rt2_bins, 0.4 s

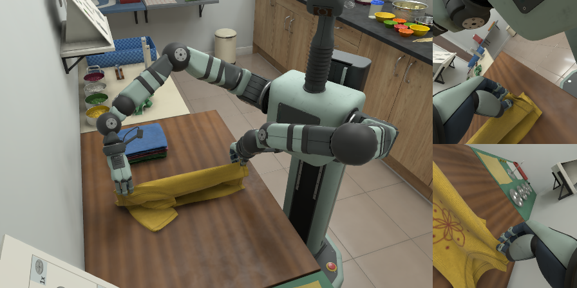R 580 -289 118, -2 -5 -100, 45 89 -5, 0, tips 13 38 102, 19 49 105, 2 50 105, -11 44 102. L 255 -112 113, -4 -6 -100, 48 88 -7, 0, tips 14 -39 102, 18 -50 105, 3 -48 104, -11 -45 102. Base. Camera 938 401 835, -59 -54 -60, -67 74 0

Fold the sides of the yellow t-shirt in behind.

0 139 148 107 117 133 128 255 128 128 128 128 128 128 128 128 128 128 128 128 138 147 108 117 134 128 255 128 128 128 128 128 128 128 128 128 128 128 128 128 128 128
